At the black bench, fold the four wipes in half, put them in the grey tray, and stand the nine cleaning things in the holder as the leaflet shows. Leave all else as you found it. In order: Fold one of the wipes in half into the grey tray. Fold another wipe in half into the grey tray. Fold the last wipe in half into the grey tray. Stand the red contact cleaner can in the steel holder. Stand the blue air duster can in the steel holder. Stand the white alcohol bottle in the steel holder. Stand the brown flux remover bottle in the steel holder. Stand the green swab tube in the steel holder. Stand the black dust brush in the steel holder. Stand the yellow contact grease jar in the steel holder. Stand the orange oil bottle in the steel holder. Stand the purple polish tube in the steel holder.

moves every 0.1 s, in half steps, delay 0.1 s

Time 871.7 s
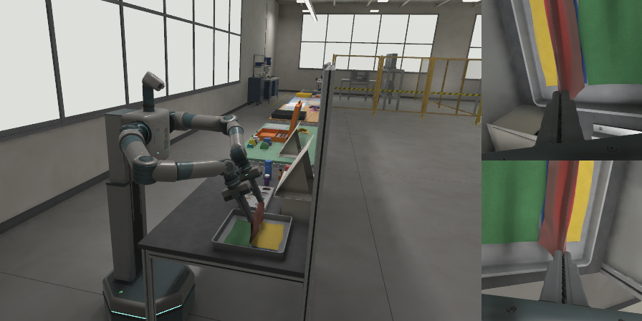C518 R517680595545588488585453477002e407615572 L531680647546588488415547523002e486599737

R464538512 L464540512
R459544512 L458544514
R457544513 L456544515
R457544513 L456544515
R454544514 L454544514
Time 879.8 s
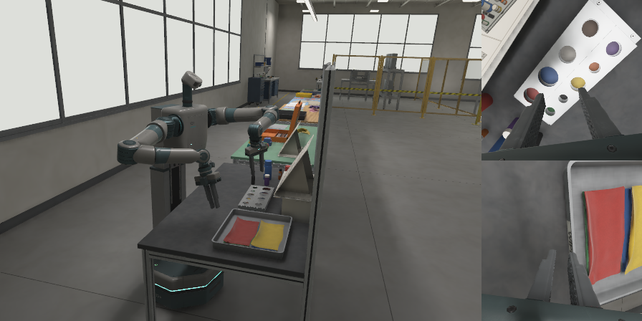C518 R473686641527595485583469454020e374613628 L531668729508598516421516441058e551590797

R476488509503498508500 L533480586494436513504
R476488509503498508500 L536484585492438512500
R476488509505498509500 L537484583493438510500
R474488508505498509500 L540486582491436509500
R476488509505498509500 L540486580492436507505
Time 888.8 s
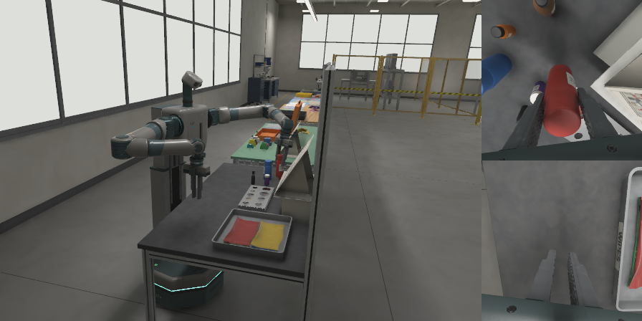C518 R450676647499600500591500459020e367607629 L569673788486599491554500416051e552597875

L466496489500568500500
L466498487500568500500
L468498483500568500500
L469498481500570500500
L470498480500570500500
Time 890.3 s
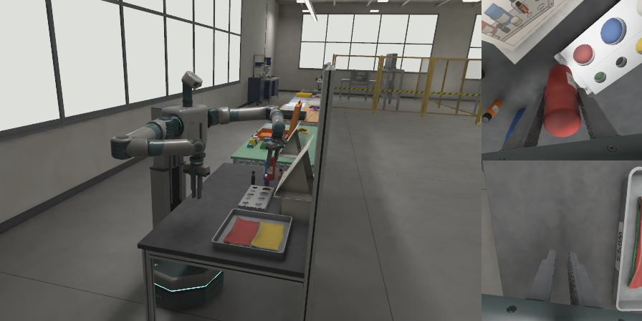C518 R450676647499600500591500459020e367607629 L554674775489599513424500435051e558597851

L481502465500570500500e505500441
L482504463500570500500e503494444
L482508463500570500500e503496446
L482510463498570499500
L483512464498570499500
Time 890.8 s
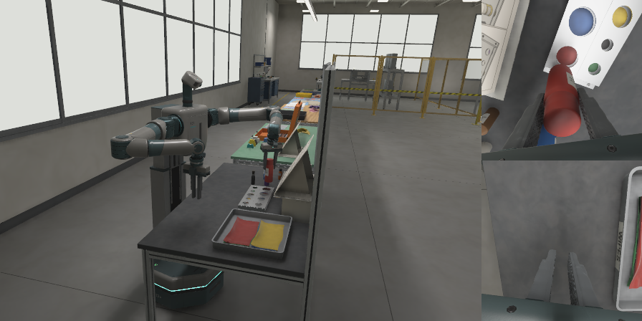C518 R450676647499600500591500459020e367607629 L551675767496598517403500478051e559596841

L487516466500568500500
L490524469500560500500
L493530477500552500500
L496534485500538500500
L497532492498526499500
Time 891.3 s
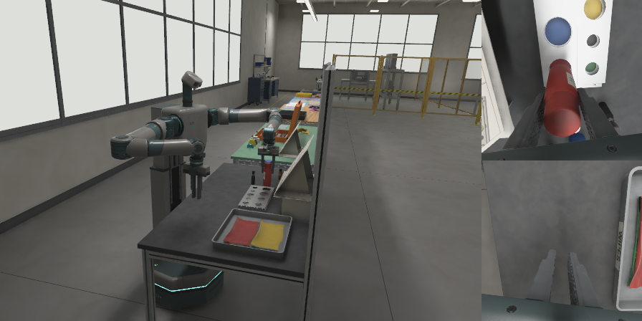C518 R450676647499600500591500459020e367607629 L549679761504598517402500520051e559598833

L499524497
hold
L499502502500502500500
hold
hold
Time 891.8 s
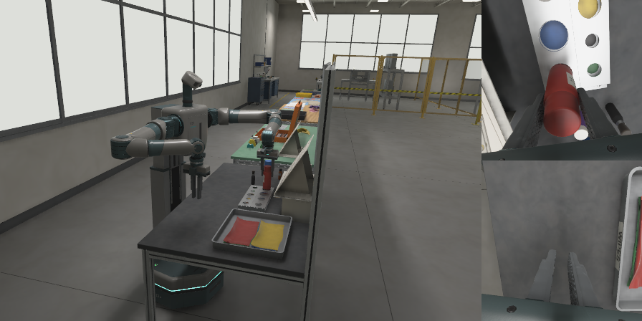C518 R450676647500600500591500459020e367607629 L549684760505599516404501528051e560601831

hold
L500498504
L501500507
L500504509
L499506506
L498506504
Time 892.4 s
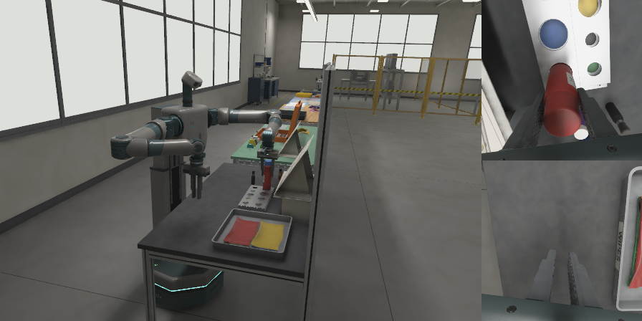C518 R450676647500600500591500459020e367607629 L549684760505598516404500528051e560601832

L498506504
L499506502
L498506504
L498506504
L498506504
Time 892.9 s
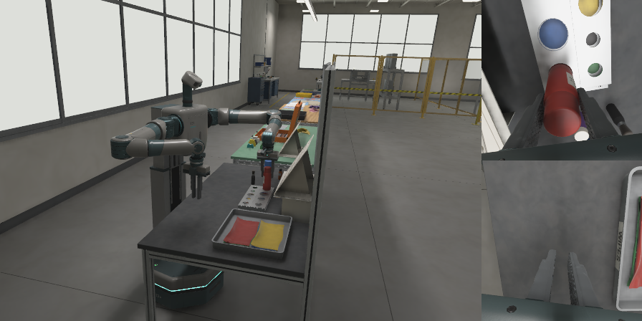C518 R450676647500600500591500459020e367607629 L549686760505598517404500528051e560602832

L499504502
L499502502
hold
hold
hold
L498502504
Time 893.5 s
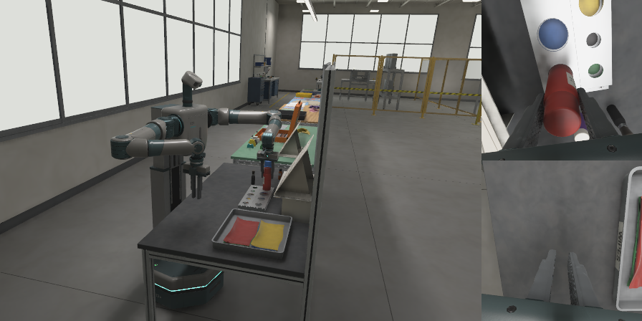C518 R450676647500600500591500459020e367607629 L549687760505598516404500528051e560603832

L498508504
L498514504
L501516503
L501514503
L499512502
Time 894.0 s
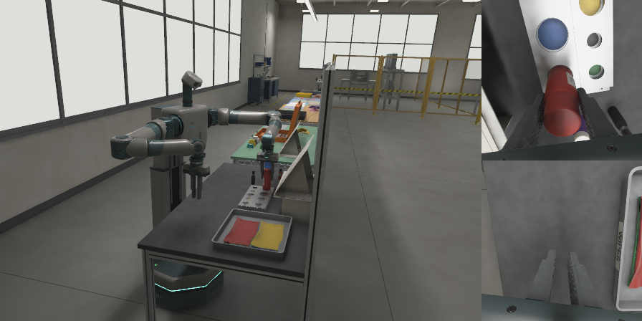C518 R450676647500600500591500459020e367607629 L549689761505598517404500528051e560604831

L499510502
hold
L499504502
hold
hold
L498504504498500499513
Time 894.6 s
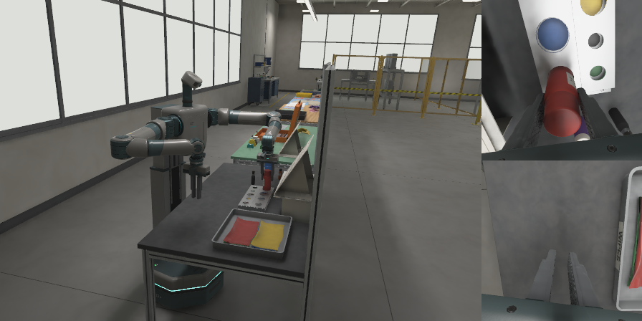C518 R449676647500600500591500459020e367607629 L549691760505598517404500528051e560605831

hold
hold
L499500502500500500500
L499492502
L499480502
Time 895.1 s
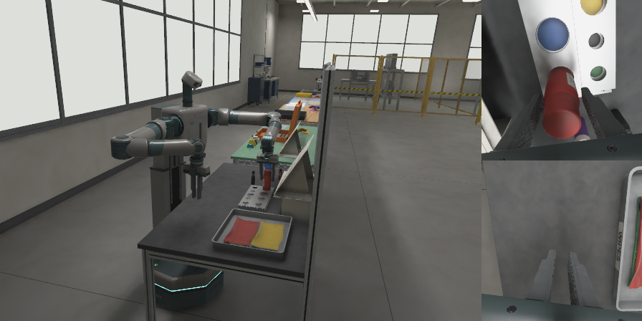C518 R450676647499600500591500459020e367607629 L549691761505599516404501528064e560606831

L498460504
L498440504
L498424504
L499416502e498450504
L498420504e496450498
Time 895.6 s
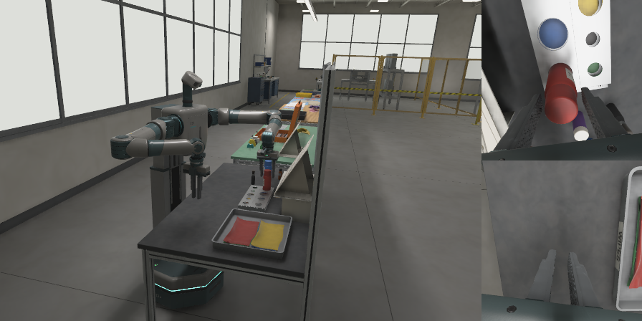C518 R450676647499600500591500459020e367607629 L549684761505598516404501528064e560602832

L498432504
L498452504
L498472504
hold
hold
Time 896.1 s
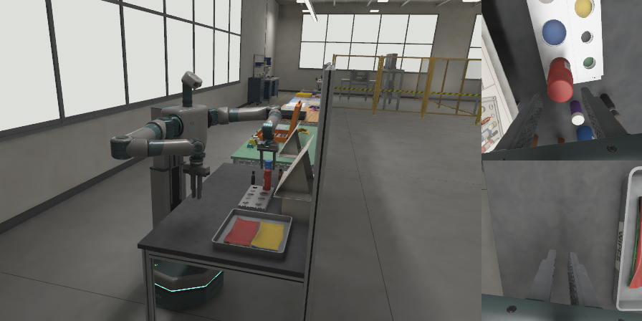C518 R449676647500600500591500459020e367608629 L549672761505598516404501528064e559594833

hold
L499498502
hold
L500496509500500500503
L502490519
L505484537499502502506
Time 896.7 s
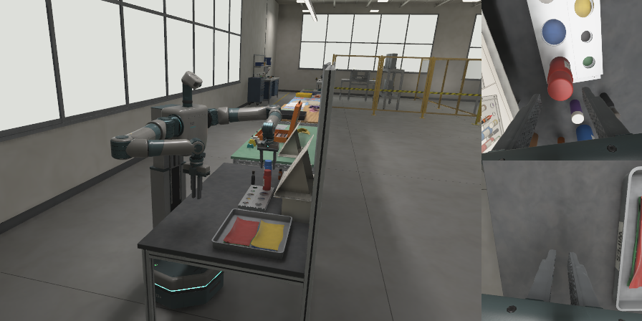C518 R450676647500600500591500459020e367608629 L549671761505598517404500528067e559594833

L507482556499504502500
L509482577499506502506
L511482597500508500500
L513486611500508500500
L511490620500508500500
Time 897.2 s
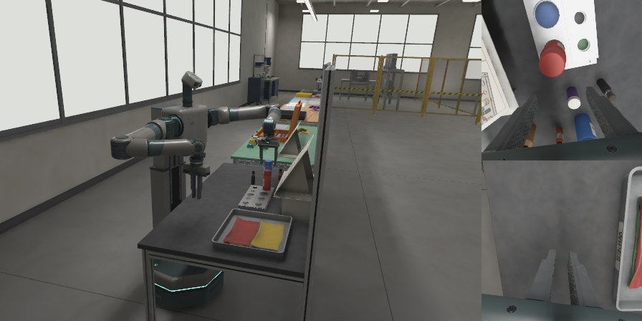C518 R450676647500600500591500459020e367608629 L550668773505599516405500531079e559593844

L510496623500508500500e477502622
L509500625502506501500e473506617
L507504624502506501500e467504617
L507506624502506501500
L506508622500506500500
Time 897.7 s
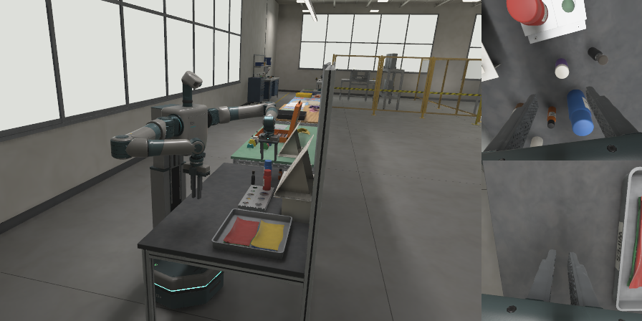C518 R450676647500600500591500458020e367607629 L553668797506599516407500536079e554593869

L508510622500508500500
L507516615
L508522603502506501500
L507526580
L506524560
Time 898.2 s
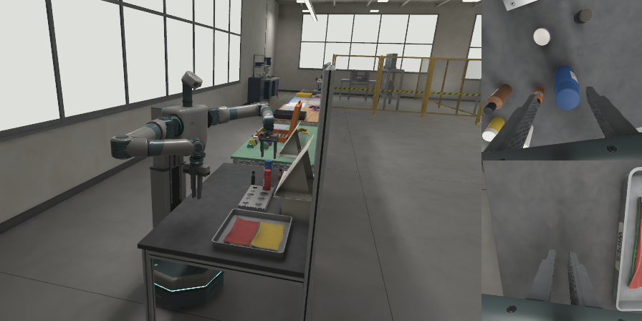C518 R450676647500600500591500459020e367607629 L555671819507599515408500540079e544597892

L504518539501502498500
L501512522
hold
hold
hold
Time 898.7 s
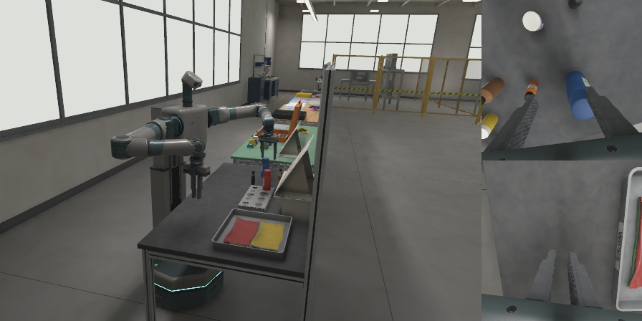C518 R450676647499600500591500459020e367607629 L555674826507599516409500541079e540600899

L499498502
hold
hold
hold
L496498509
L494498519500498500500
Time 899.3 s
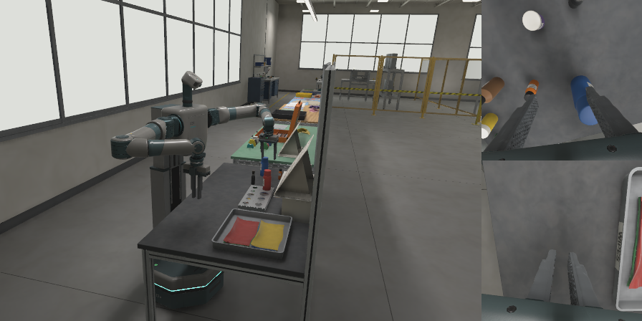C518 R450676647499600500591500459020e367607629 L555674826507598516409500541079e540600899

L491498535
L487498547500496500500
L484498563500494500500
L480496572500492500500
L480496572500492500500
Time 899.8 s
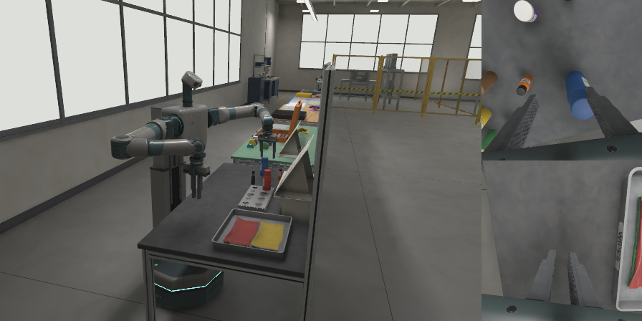C518 R450676647499600500591500459020e367607629 L554674832507598516408500539079e535601905

L483498567
L485498552502496501500
L488498541502496501500
L493498525
hold
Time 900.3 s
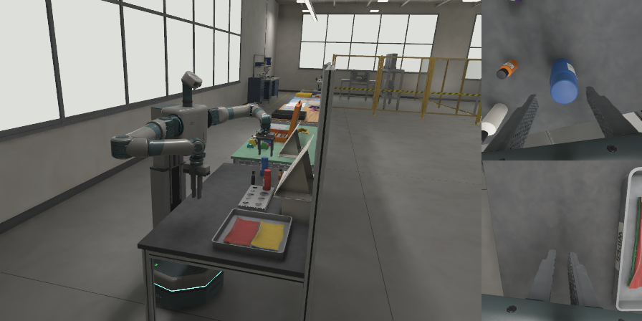C518 R450676647500600500591500458020e367607629 L551674844506598516407500536079e526603915

hold
hold
hold
L497506501
L497514501
L497524501
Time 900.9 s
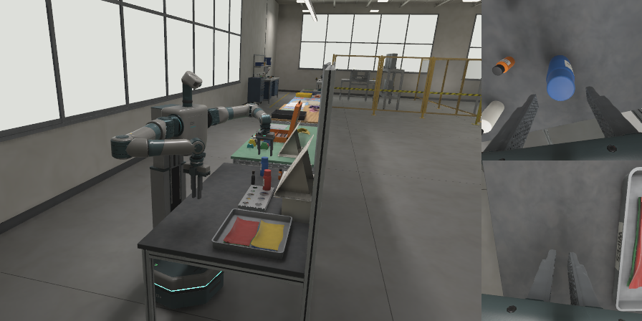C518 R450676647499600500591500459020e367607629 L551674846506598517406500535079e524603917

L498532499
L498544499
L498554499
L497560501498500499500e509508495
L497562501e509506495
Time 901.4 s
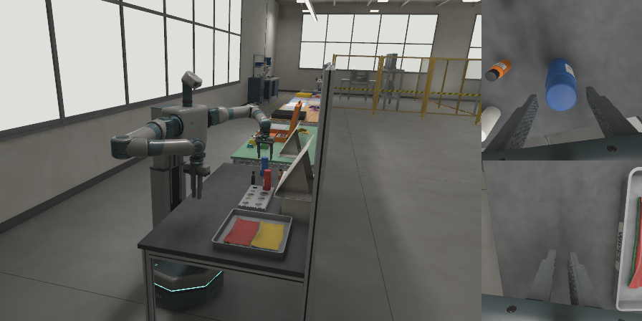C518 R450676647499600500591500459020e367607629 L551682846506598517406499535079e525604916

L497556501
L497548501
L497538501
L497528501
L499518502
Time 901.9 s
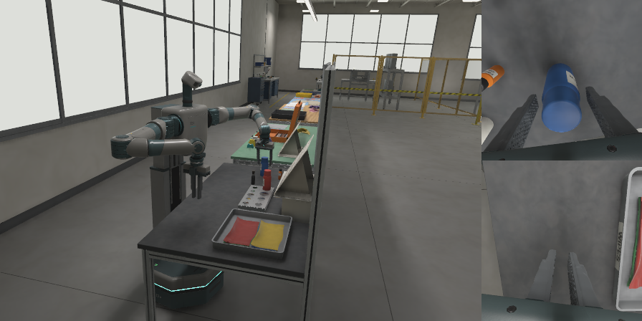C518 R450676647499600500591500459020e367607629 L550692846506599516406500535079e526606915

hold
hold
L497500501500500500494
hold
L498498499500500500494
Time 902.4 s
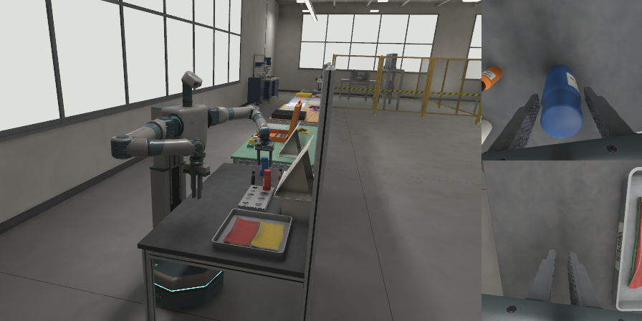C518 R450676647499600500591500459020e367607629 L550694846506599516406500535073e526606915

hold
L500498500500500500494
L499498502
L499498502500500500494
L497498501
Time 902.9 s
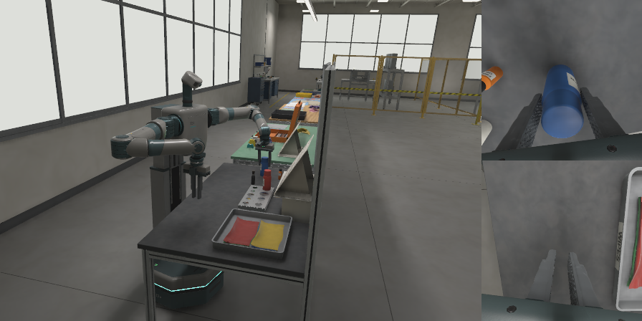C518 R450676647499600500591500459020e367607629 L551694846506598516406500535057e527606915

L497498501500500500494
hold
L497498501500500500494
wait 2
L497486501
L497470501
L500448500
L499430497
L494412484
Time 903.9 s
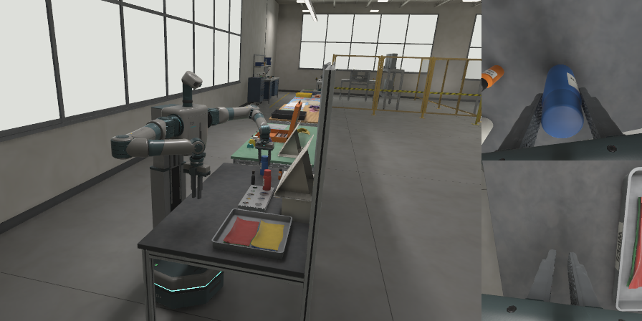C518 R450676647499600500591500459020e367607629 L550691846506599516406500535057e526606915

L488400468
L482398448
L478404433e551464446
L470422416e564458426
L467438404
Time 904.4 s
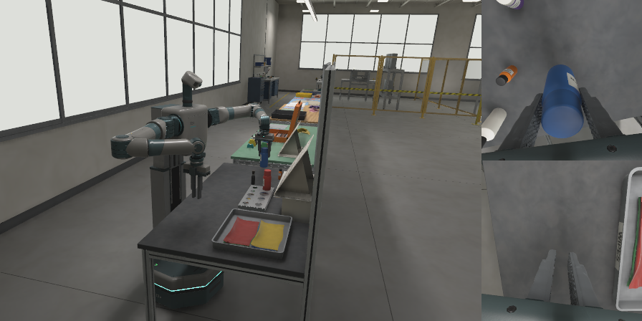C518 R450676647499600500591500458020e367607629 L548673839506599516406500535057e530602912

L463454393
L463464389500498500500
L459472387
L460478385e567466372
L460484385500498500500e561468365
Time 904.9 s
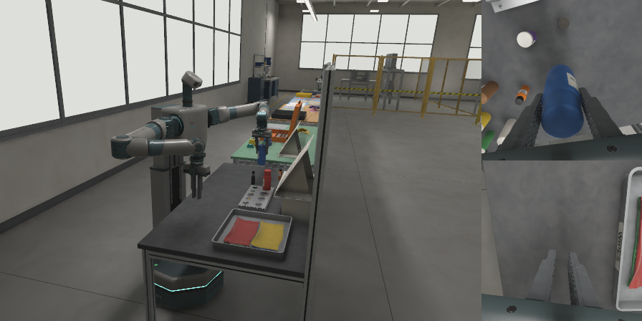C518 R450676647499600500591500459020e367607629 L542664818506598517406500534057e544594892

L461490383e555470365
L461494383e548480361
L464498382497498501500e538486359
L464504382e532492363
L465508385e525498364
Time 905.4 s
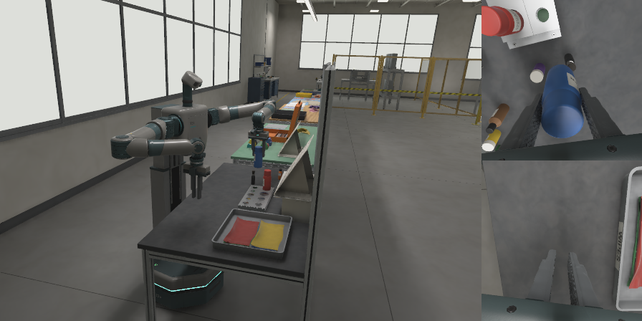C518 R450676647499600500591500459020e367607629 L535662795506598517406500533057e555589865

L465512385498498499500e518500363
L467514384e511502364
L470518383498498499500e506510366
L474522383498496499500e500514370
L487528384e496520379
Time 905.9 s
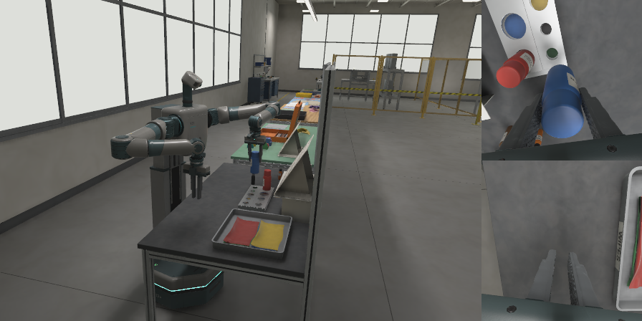C518 R450676647499600500591500459020e367607629 L528665772506598517405500532057e558588838

L503532387498496499500e492524388
L522538394498496499500e490528405
L540542402498496499500e490534421
L563542419498496499500e492534441
L580542435e494534460
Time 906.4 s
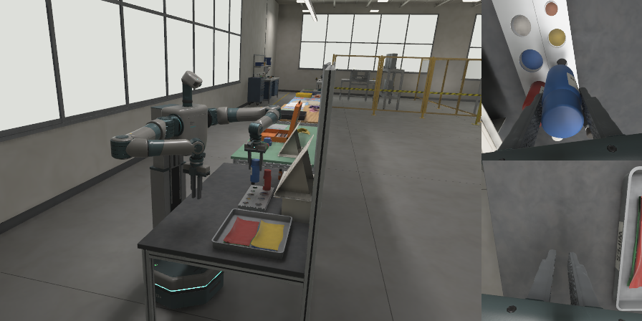C518 R449676647499600500591500459020e367607629 L529672749505598517404500529057e557593816

L577544456e496532474
L563548474e498534481
L538548489e499530488
L519542498
L508528502
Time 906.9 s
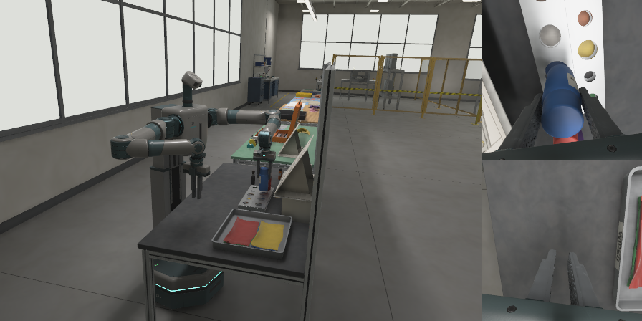C518 R450676647499600500591500459020e367607629 L542681740504598517404499528057e556599810

hold
hold
hold
hold
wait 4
L500496504
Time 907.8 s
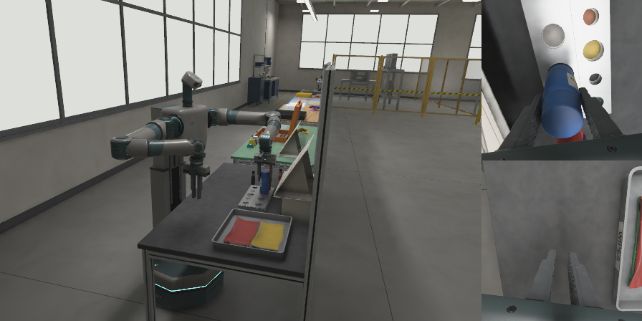C518 R450676647500600500591500459020e367608629 L543685740505598517404500528057e556601810

hold
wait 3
L497500503
L497502503
L497506503
L498506504
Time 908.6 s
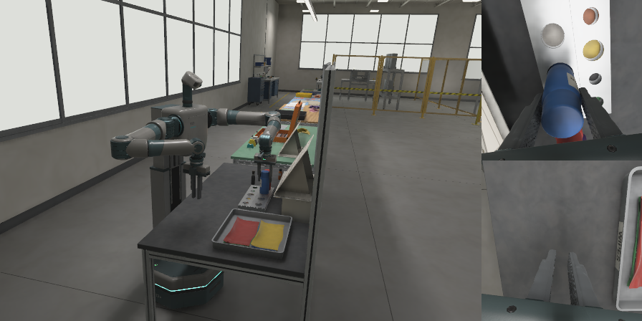C518 R450676647499600500591500459020e367608629 L543686740505598517404500528057e556602810

L499506502
L499506502
L499506502
L498506504
L498506504
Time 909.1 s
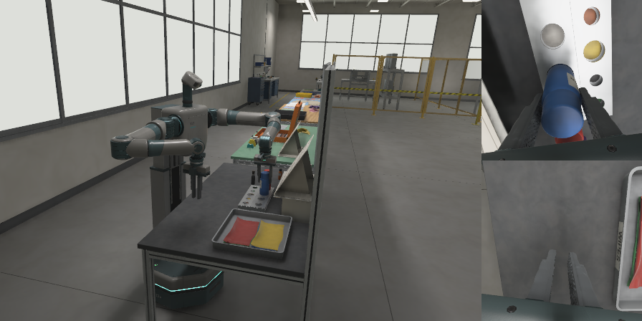C518 R450676647499600500591500459020e367608629 L543688740505598517404500528057e556603810

L498506504
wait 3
L499498502
hold
hold
L499502502
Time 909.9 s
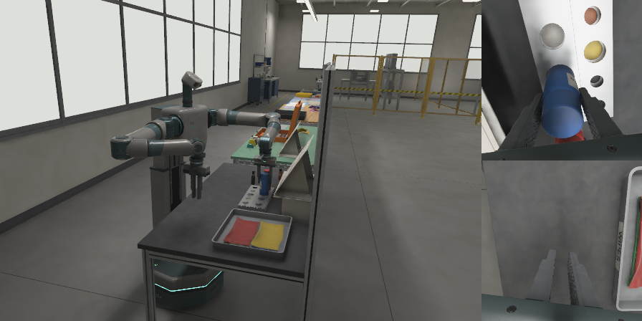C518 R450676647500600500591500459020e367608629 L543689740505598517404500528057e556604810

L498508504
L498514504
L498514504
L499512502
L499508502
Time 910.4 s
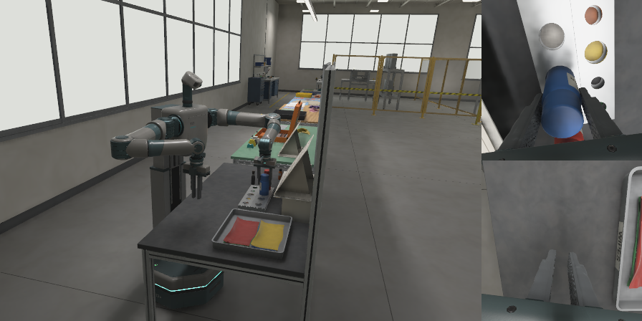C518 R450676647499600500591500459020e367608629 L543691740505598517404500528057e556605810

L499506502
L499504502
hold
hold
L501502503500500500513
hold
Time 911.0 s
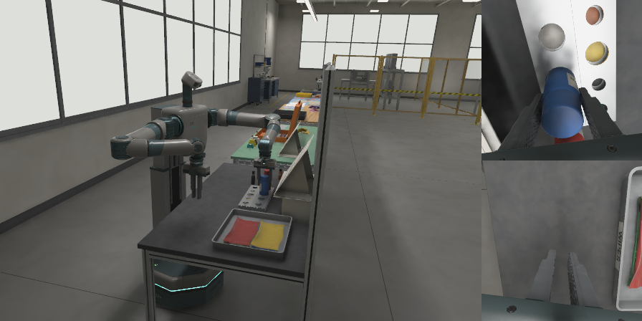C518 R449676647500600500591500459020e367608629 L543693740505598517404500528057e556606810

hold
hold
L498496504
L498484504
L498470504
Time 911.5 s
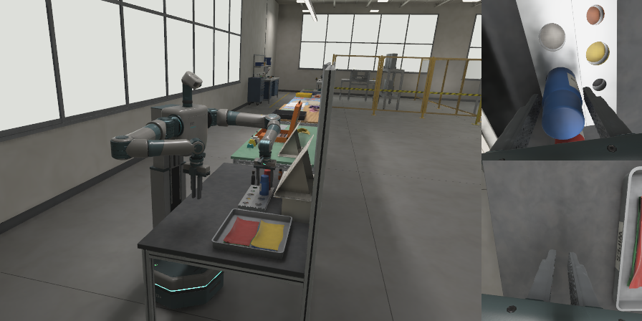C518 R450676647499600500591500459020e367608629 L543693740505598517404500528070e556606810

L499450502
L499432502
L499420502
L498418504
L498428504
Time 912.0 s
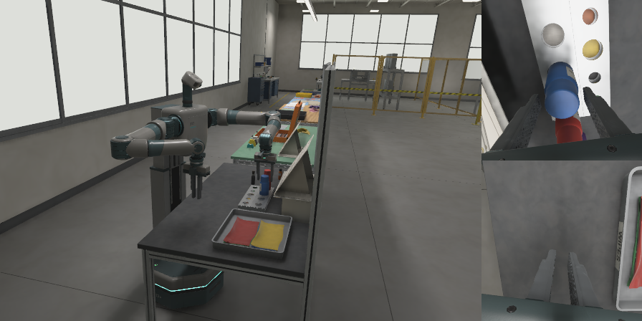C518 R450676647500600500591500459020e367608629 L543682740505598517404500528070e556601811

L498442504
L498464504
L499480502
hold
hold
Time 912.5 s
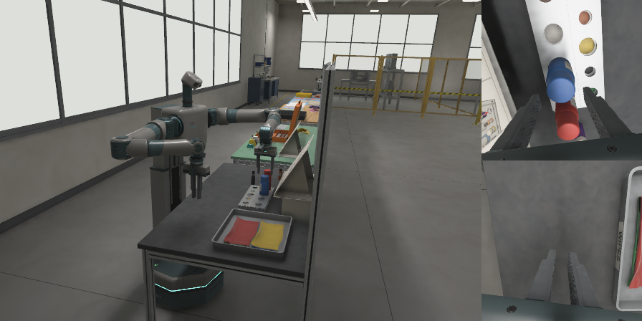C518 R449676647500600500591500459020e367608629 L543673740505598517404500528070e556595811

hold
L499486511498500499497
L502472521497500501496
L505460537496498500500
L510454555496496500500
L518460581495492502500
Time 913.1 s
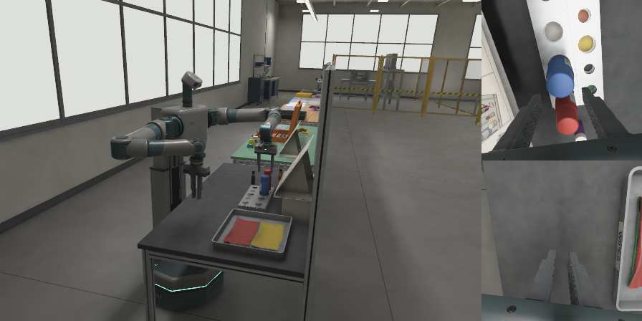C518 R450676647500600500591500459020e367608629 L544670742505599516404500528066e557593814

L529470601495490502500e512486609
L537480616495486502500e509490625
L544486621495486502500
L547490623497484503500
L551492624497484501500
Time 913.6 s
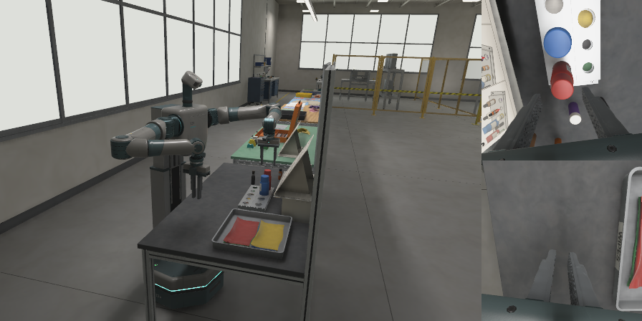C518 R450676647500600500591500459020e367607629 L549665760503599512402501521066e559590836

L554494623497484501500
L554496622496484500500
L558500619496484500500e475512623
L561502616496484500500e471508612
L567506614496484500500
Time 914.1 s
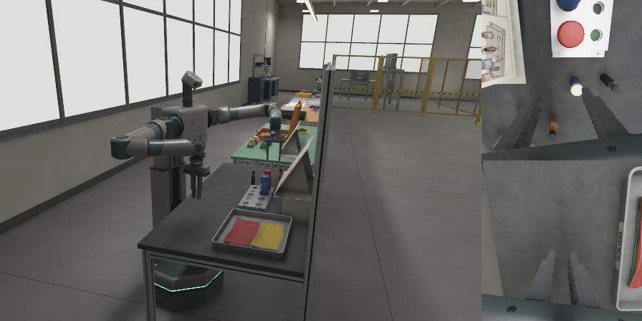C518 R450676647500600500591500459020e367607629 L560664783501600509401500511066e556592862

L570508611496484500500
L573512610496486500500
L576514607496486500500
L579514606496486500500
L580516605496486498500
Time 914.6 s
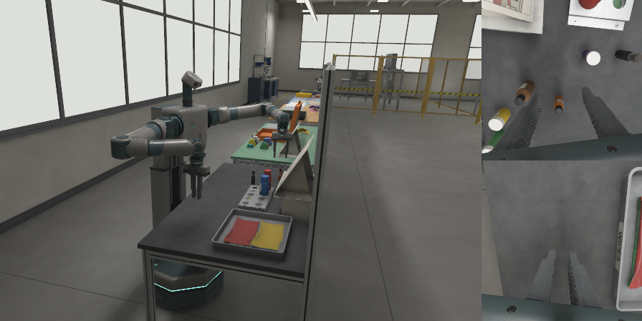C518 R450676647500600500591500459020e367607629 L574666805500600506400500500066e549595882

L581518603496486498500e471512553
L581520603496486498500e475512546
L581520603496486498500e475508541
L578522604496486498500
L576524603496488498500
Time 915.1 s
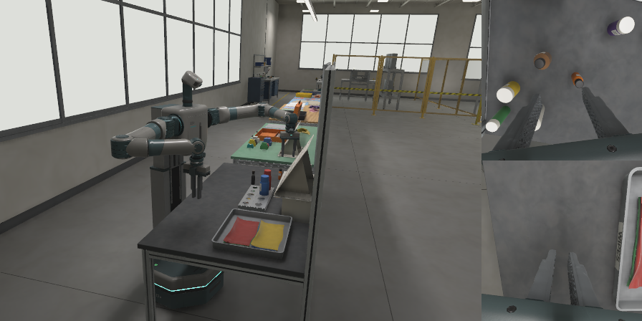C518 R450676647500600500591500459020e367607629 L590669825499600503400499491066e543598894

L575526600496490498500
L566530592497492497500
L557528581499492497500
L543524564499494497500
L533518548
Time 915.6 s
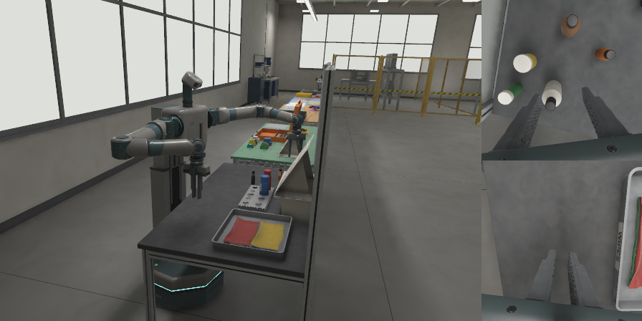C518 R450676647499600500591500459020e367608629 L605675844499600500401499484066e540601899

L520510529
hold
hold
hold
hold
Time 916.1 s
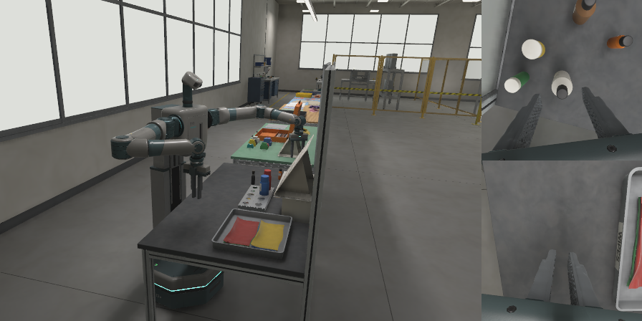C518 R450676647499600500591500459020e367608629 L609678850500600500402500482066e540603899

hold
hold
hold
L496498498
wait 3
L498506499
L498514499
